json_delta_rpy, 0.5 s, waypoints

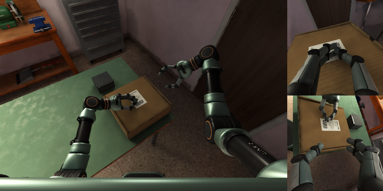R 594 -113 221, 0 74 -67, 81 39 44, 59, tips 0 -39 145, 12 37 147, -12 38 147. L 523 51 117, 34 -85 -40, -94 -30 -17, 0, tips 0 6 145, 12 -3 147, -12 -4 146. Base. Head 0 54. Camera 124 0 733, 58 0 -81, 0 -100 0

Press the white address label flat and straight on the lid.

{"right": {"position": {"x": 1.4, "y": -0.1, "z": -0.7}, "thumb": {"thumb_x": 0.0, "thumb_y": -0.3, "thumb_z": 0.0}, "index": {"index_x": 0.0, "index_y": 0.4, "index_z": 0.0}, "middle": {"middle_x": 0.0, "middle_y": 0.4, "middle_z": 0.0}}, "left": {"position": {"x": 14.6, "y": 9.2, "z": 9.2}, "rotation": {"roll": 0.3, "pitch": 0.5, "yaw": 0.0}, "thumb": {"thumb_x": 0.0, "thumb_y": -2.7, "thumb_z": -1.1}, "index": {"index_x": 0.0, "index_y": 2.3, "index_z": -1.1}, "middle": {"middle_x": 0.0, "middle_y": 1.0, "middle_z": 0.0}}, "base": {"forward": 0.1, "left": 0.0, "turn_left": 0.0}}
